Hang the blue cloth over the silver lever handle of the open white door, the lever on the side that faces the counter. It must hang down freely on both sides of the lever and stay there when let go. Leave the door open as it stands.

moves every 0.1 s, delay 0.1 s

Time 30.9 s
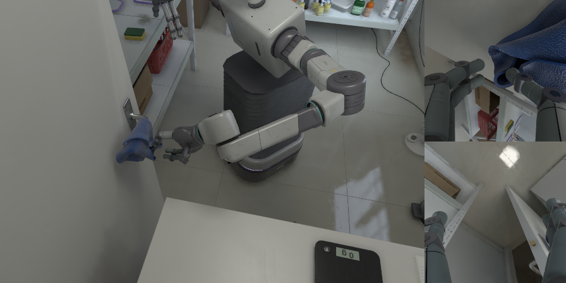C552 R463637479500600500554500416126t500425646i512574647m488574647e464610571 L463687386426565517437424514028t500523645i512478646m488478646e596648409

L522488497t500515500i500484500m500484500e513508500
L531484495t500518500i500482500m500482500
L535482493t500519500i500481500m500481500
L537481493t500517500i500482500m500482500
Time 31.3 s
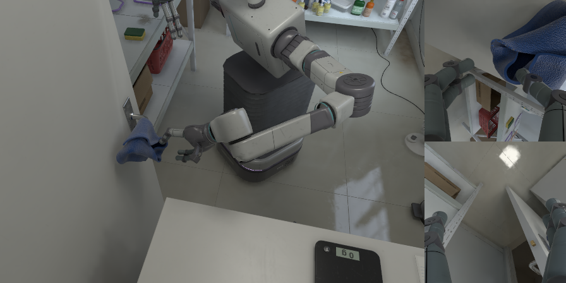C552 R463637479500600500554500416126t500425646i512574647m488574647e464610571 L473682384425564517437423514061t500540645i512462646m488462647e603651409

L536482494i500488500m500488500
L535482494t500506500
L530484495
L523488496
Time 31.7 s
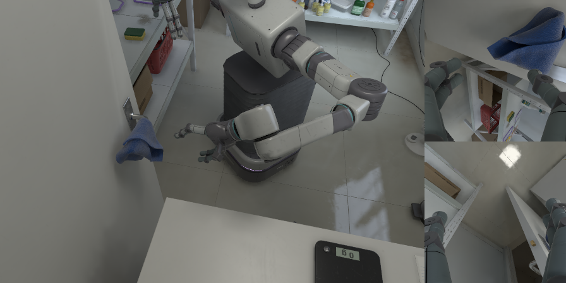C552 R463637479500600500554500416126t500425646i512574647m488574647e464610571 L487675381425564517437423514088t500553646i512448647m488448647e614657411

L514492498
L507495500
L502497502
hold
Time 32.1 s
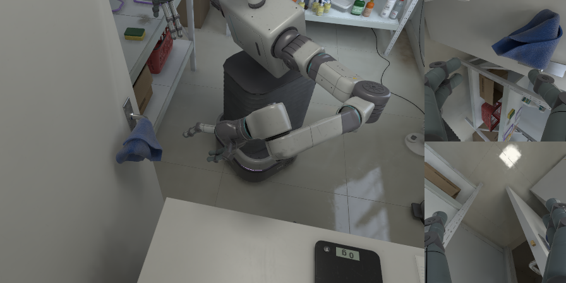C552 R463637479500600500554500416126t500425646i512574647m488574647e464610571 L492673379426565517437424514089t500554646i512447647m488447647e617660412

hold
hold
hold
hold
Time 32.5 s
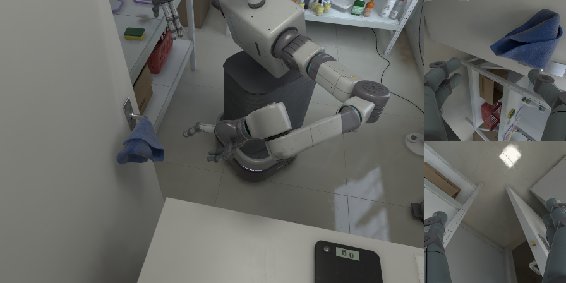C552 R463637479500600500554500416126t500425646i512574647m488574647e464610571 L492673380426565517437424514089t500554646i512447647m488447647e617660412

hold
hold
hold
hold
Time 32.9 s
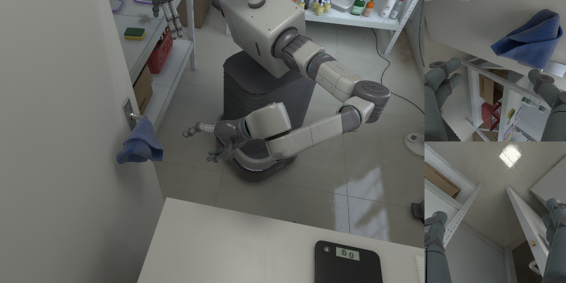C552 R463637479500600500554500416126t500425646i512574647m488574647e464610571 L492673380426565517437424514089t500554646i512447647m488447647e617660412

hold
hold
hold
hold
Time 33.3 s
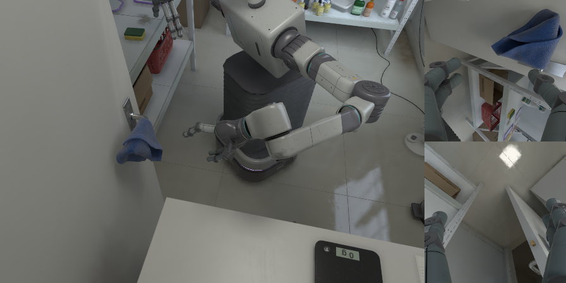C552 R463637479500600500554500416126t500425646i512574647m488574647e464610571 L492673380426565517437424514089t500554646i512447647m488447647e617660412

hold
hold
hold
hold
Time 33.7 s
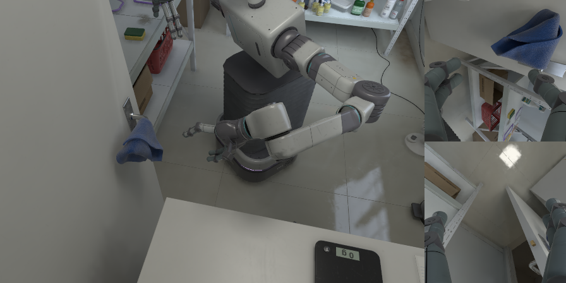C552 R463637479500600500554500416126t500425646i512574647m488574647e464610571 L492673380426565517437424514089t500554646i512447647m488447647e617660412

hold
hold
hold
hold
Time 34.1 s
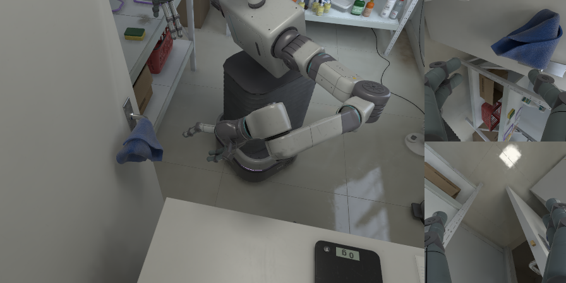C552 R463637479500600500554500416126t500425646i512574647m488574647e464610571 L492673380426565517437424514089t500554646i512447647m488447647e617660412

done
